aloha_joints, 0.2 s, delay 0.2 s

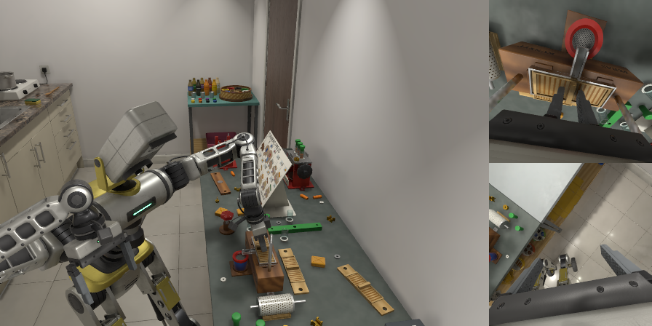R joints 154 71 -105 128 -60 104 -121, 295 -270 331, 29 0 -96, 0 -100 0, 110. L joints 118 61 -125 125 -99 78 103, 394 281 98, 19 16 -97, -65 76 0, 24. Torso joints 355. Base. Camera 848 -631 911, -46 78 -43, 86 52 2
[2.068, 1.071, -2.179, 2.183, -1.727, 1.354, 1.793, 0.22, 2.680, 1.243, -1.828, 2.237, -1.047, 1.813, -2.112, 1.00, 0.355, 0.000, 0.000, 0.000]

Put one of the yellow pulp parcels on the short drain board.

[2.090, 1.082, -2.156, 2.138, -1.688, 1.376, 1.710, 0.58, 2.679, 1.241, -1.829, 2.237, -1.047, 1.812, -2.112, 1.00, 0.355, 0.000, 0.000, 0.000]
